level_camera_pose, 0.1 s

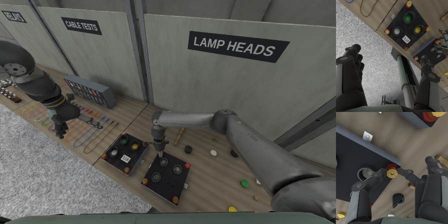R -49 717 322, 0 100 0, -14 0 99, 22, tips 0 -20 145, 23 78 146, 0 19 147, -23 78 145. L -382 411 285, 0 100 -1, 98 0 18, 126, tips 0 76 145, 23 -74 147, 0 -74 147, -23 -74 147. Base. Camera 801, 0 73 69, 100 0 0
R488679331500600500486500599022t500500500i500500500m500500500r500500500 L405603321500600499598500518126t500500500i500500500m500500500r500500500 B500500500

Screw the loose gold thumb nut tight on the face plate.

R488679331500600500454500589022t500499500i500501499m500501499r500501500
